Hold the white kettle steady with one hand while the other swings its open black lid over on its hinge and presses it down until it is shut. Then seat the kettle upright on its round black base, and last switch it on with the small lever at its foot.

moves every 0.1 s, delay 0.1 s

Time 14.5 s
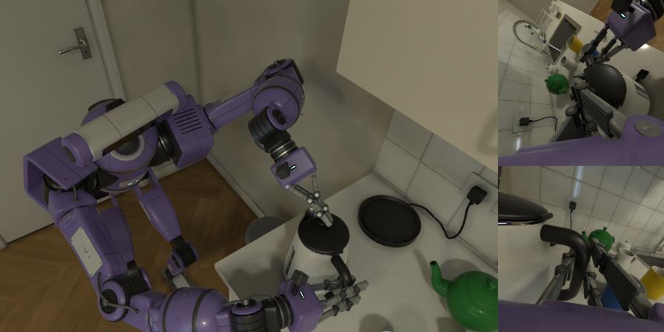C544 R559694353592515538539494408022e428715356 L546670383555556438419554476000e529654502

hold
hold
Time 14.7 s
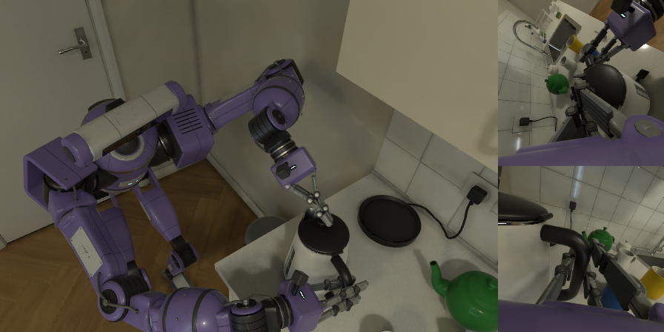C544 R559694353592515537539494408022e428715356 L546670383555556438419554476000e529654502

hold
hold
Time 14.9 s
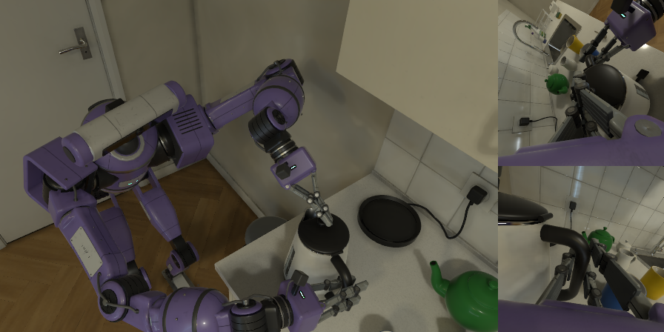C544 R559694353592515537539494408022e428715356 L546670383555556438419554476000e529654502

hold
hold
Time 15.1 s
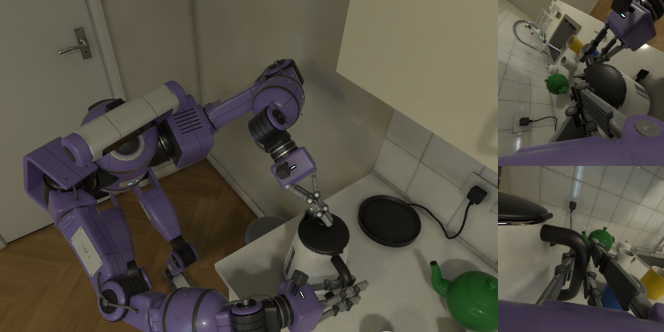C544 R559694353592515537539494408022e428715356 L546670383555556438419554476000e529654502

hold
hold
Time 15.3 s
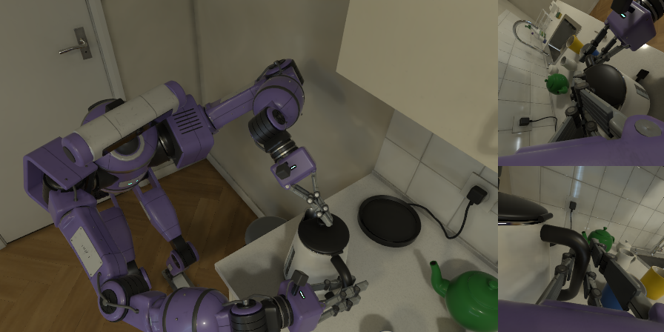C544 R559694353592515537539494408022e428715356 L546670383555556438419554476000e529654502

hold
hold
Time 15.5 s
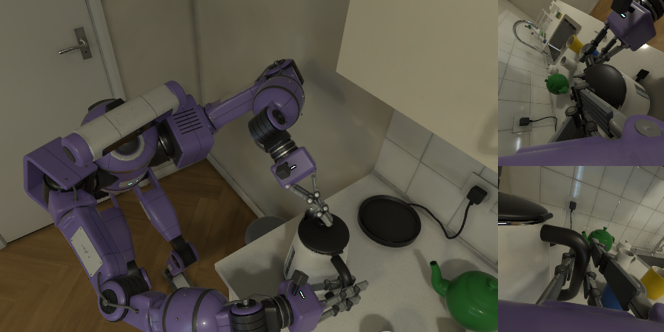C544 R559694353592515537539494408022e428715356 L546670383555556438419554476000e529654502

hold
hold
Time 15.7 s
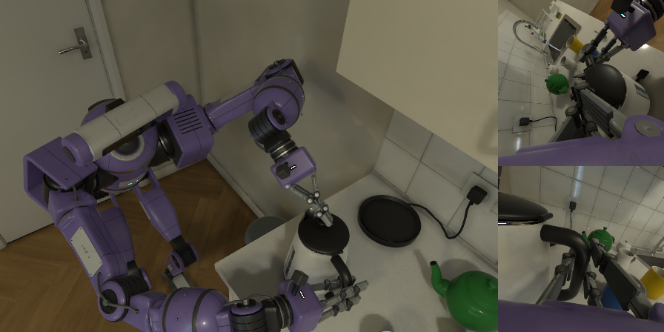C544 R559694353592515537539494408022e428715356 L546670383555556438419554476000e529654502

hold
hold
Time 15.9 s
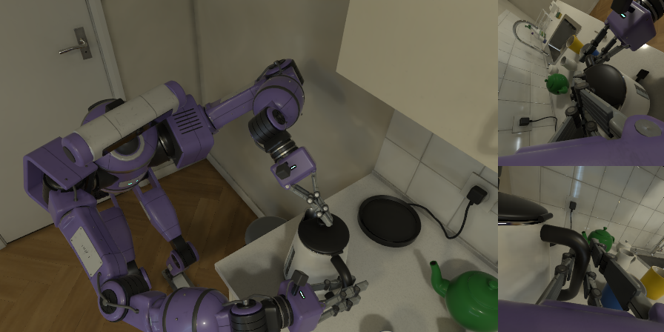C544 R559694353592515537539494408022e428715356 L546670383555556438419554476000e529654502

hold
hold
